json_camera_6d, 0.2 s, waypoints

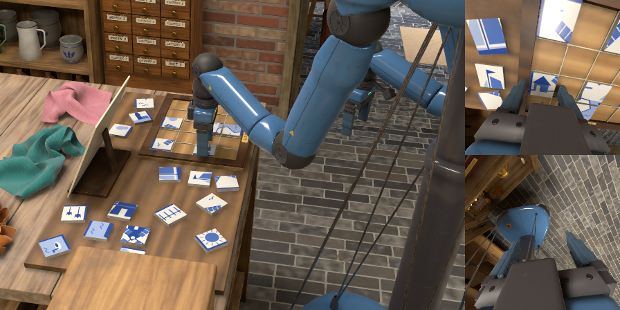R 347 -89 1815, -5 83 56, 57 -43 70, 94. L -73 -30 1702, -5 83 56, 13 -55 82, 66. Base. Camera 983, 5 -83 -56
{"right": {"position": [0.347, -0.089, 1.815], "rotation": [-0.818, -0.355, 0.452, 0.573, -0.434, 0.695], "gripper": 0.094}, "left": {"position": [-0.073, -0.030, 1.702], "rotation": [-0.990, -0.118, 0.083, 0.134, -0.551, 0.824], "gripper": 0.066}, "base": [0.000, 0.000, 0.000]}

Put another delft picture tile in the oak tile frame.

{"right": {"position": [0.347, -0.089, 1.815], "rotation": [-0.818, -0.355, 0.452, 0.573, -0.434, 0.695], "gripper": 0.094}, "left": {"position": [-0.076, -0.034, 1.693], "rotation": [-0.990, -0.117, 0.083, 0.134, -0.551, 0.824], "gripper": 0.066}, "base": [0.000, 0.000, 0.000]}
